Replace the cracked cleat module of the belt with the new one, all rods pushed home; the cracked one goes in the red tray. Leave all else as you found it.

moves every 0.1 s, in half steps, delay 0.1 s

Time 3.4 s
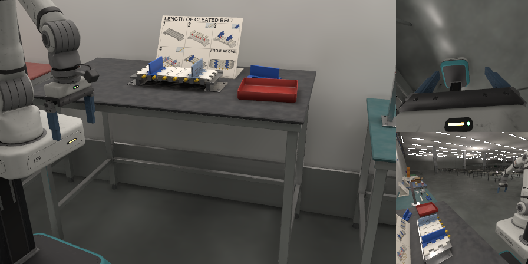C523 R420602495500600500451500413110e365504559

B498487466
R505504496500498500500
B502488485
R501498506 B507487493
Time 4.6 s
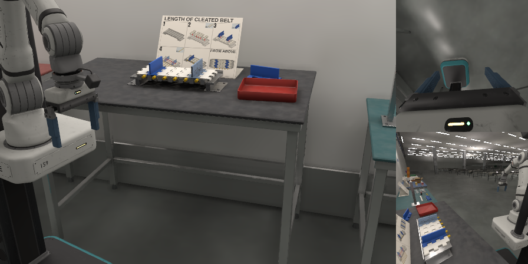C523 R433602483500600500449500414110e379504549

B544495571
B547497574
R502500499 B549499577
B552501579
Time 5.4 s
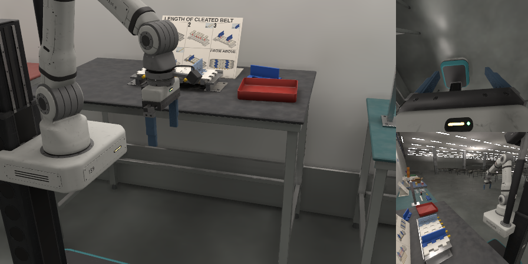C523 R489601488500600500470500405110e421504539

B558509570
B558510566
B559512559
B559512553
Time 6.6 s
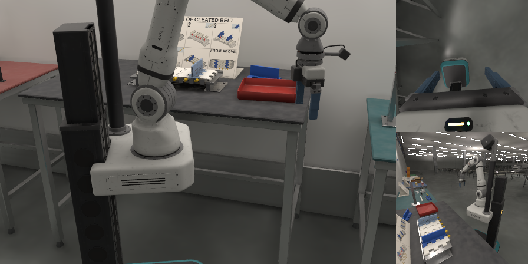C523 R580602527500600500512500401110e497504546

B547517528
B545518526
B542518524
R499500498 B539518521
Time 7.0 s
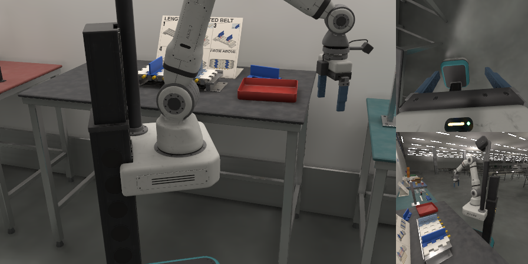C523 R599602541500600500521500402110e514504552

B535518517
B531519512
B526519507
B522520503
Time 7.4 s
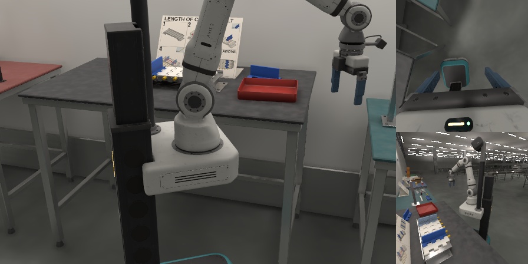C523 R611602551500600500528500404110e526504557

B518520499
B513520495
B509520490
hold
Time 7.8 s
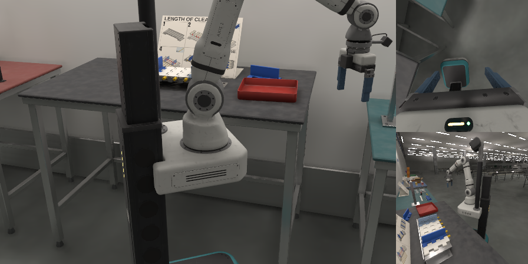C523 R616602555500600500530500405110e531504559

hold
hold
hold
hold
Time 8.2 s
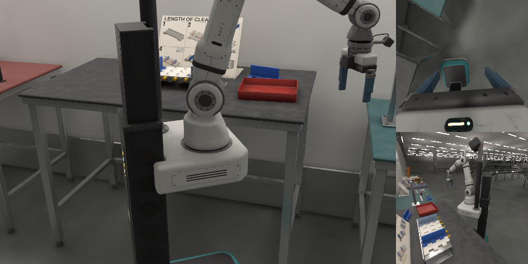C523 R616602554500600500529500404110e531504558

hold
hold
R491500509500498500460 B500500500
R479502521500496500460
R459504540500492500460
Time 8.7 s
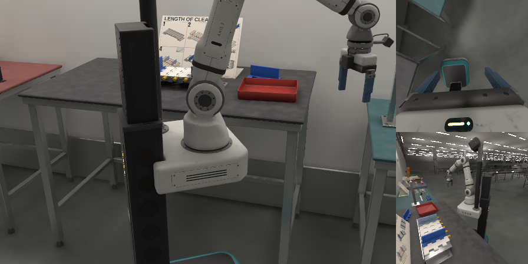C523 R615602555500600500530500405105e529504559

R446508558500488500460
R435510572500484500460
R427508578500482500460
R424508582500482500460
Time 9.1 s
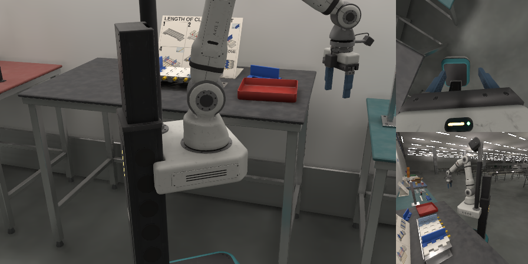C523 R603604568501600500539499408069e519501561

R424510582501484502461
R423510580501484502500
R425510579503482501500
R424510582503482501500
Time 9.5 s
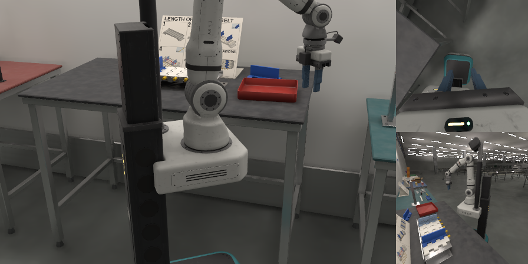C523 R587606585501600499550499413033e508501561

R424510582501482502500
R424510582500482500500
R424510582502482499500
R424510582503484501500
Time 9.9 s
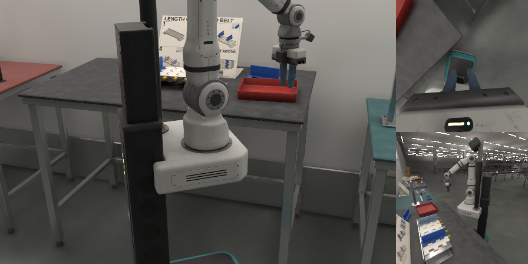C523 R571608602501600499561499421026e503501558

R427508583501484502500
R427510583501482502500
R424510582501482502500
R424510582501482502500
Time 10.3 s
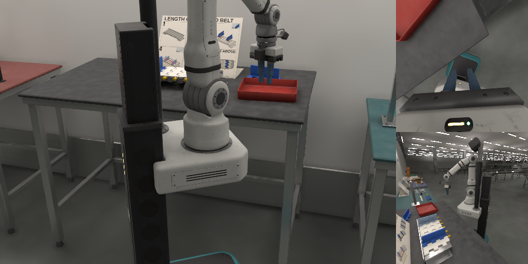C523 R555610619501600499571499429026e505501559

R425510583501482502500
R426510585504484503500
R423510584504484503500
R423510584501482502500
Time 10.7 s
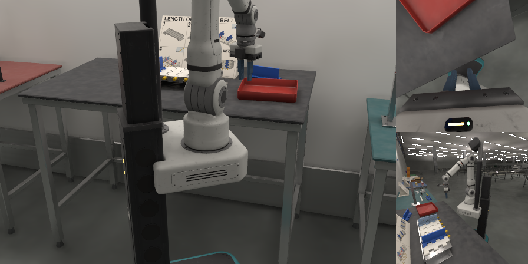C523 R539612636501600500579499438026e509501567

R425510583501482502500
R425510583501482502500
R425508583501482502500
R423510584501482502500
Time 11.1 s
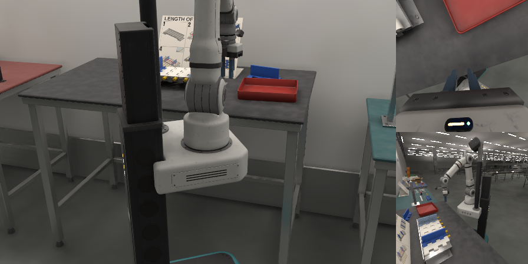C523 R522614653501600499586499449026e509503580

R423510584501484502500
R425510583501484502500
R425510583503482501500
R425510583503482501500
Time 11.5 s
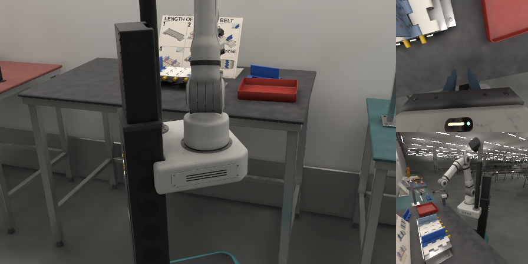C523 R506616671500600499592499460026e505507595

R428510580500484500500
R441508567500486500500
R458508550501490502500
R476502528501494502500
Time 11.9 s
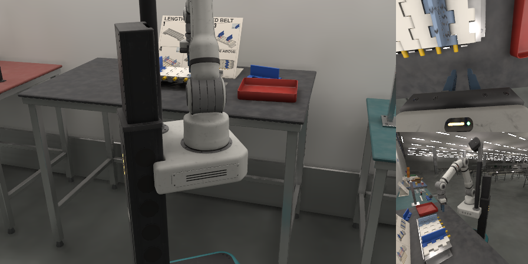C523 R492618686501600499596499471026e501512607

R491500513
R497500504
hold
hold
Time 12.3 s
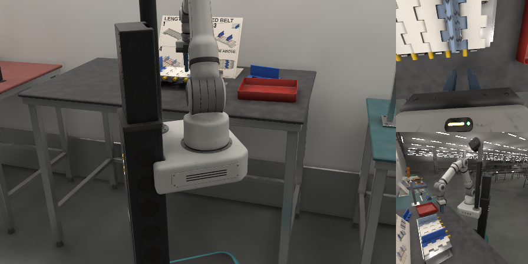C523 R490619688500600500596500473026e500513608

hold
R506508508
R512520514
R521538525500502500500
R526552530500504500500
